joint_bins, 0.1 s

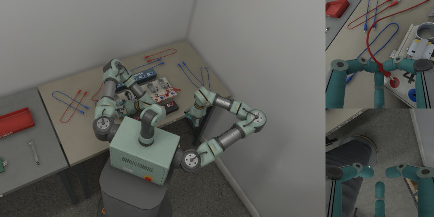R joints 110 42 -100 128 -108 101 -31, 383 -170 186, 0 0 -100, -13 -99 0, 24, tips 0 -20 132, 17 10 132, -17 10 132. L joints 96 22 -129 121 -141 139 56, 340 297 70, -14 81 -57, 98 18 0, 10, tips 0 15 132, 10 -6 131, -10 -7 131. Torso joints 379. Base. Camera -560 -156 1540, 57 11 -81, 34 -93 11

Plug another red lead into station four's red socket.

128 128 128 128 128 128 128 43 128 128 128 128 128 128 128 128 128 128 128 128 128 128 128 128 0 128 128 128 128 128 128 128 128 128 128 128 128 128
